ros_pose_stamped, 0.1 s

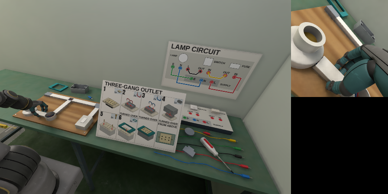R 386 310 27, 2 0 -100, 100 2 2, 22, tips 13 21 105, 19 55 105, 3 55 104. Base. Camera -41 -376 600, 80 14 -58, 23 -97 8
pose: {position: {x: 0.3863, y: 0.3102, z: 0.0265}, orientation: {x: 0.700, y: 0.715, z: 0.008, w: 0.009}}
gripper: {position: 0.0217}
thumb: {thumb_x: 0.0131, thumb_y: 0.0207, thumb_z: 0.1046}
index: {index_x: 0.0189, index_y: 0.0549, index_z: 0.1045}
middle: {middle_x: 0.0032, middle_y: 0.0551, middle_z: 0.1041}
base: {forward: 0.0000, left: 0.0000, turn_left: 0.000}

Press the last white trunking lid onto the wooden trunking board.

pose: {position: {x: 0.3862, y: 0.3102, z: 0.0242}, orientation: {x: 0.699, y: 0.715, z: 0.006, w: 0.009}}
gripper: {position: 0.0087}
thumb: {thumb_x: 0.0131, thumb_y: 0.0197, thumb_z: 0.1046}
index: {index_x: 0.0189, index_y: 0.0559, index_z: 0.1045}
middle: {middle_x: 0.0032, middle_y: 0.0561, middle_z: 0.1041}
base: {forward: 0.0000, left: 0.0001, turn_left: 0.000}
